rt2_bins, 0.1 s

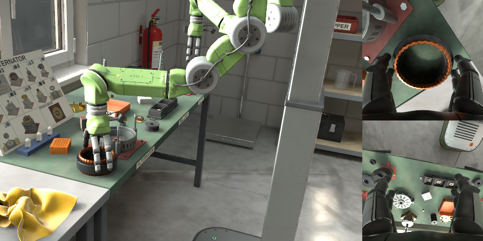R 399 -416 243, 0 0 -100, -23 97 0, 126, tips 18 -74 147, 18 74 147, -18 74 147, -18 -74 147. L 466 331 39, 0 0 -100, -72 70 0, 126, tips 19 74 146, 18 -74 147, -18 -74 147, -18 74 147. Base. Camera -112 1328 614, 28 -89 -36, -94 -32 8

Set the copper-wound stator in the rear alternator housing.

0 128 128 128 128 128 128 0 128 128 128 128 128 128 128 128 128 128 128 128 128 128 128 128 128 128 14 128 129 128 128 129 128 128 130 128 128 126 128 128 128 128
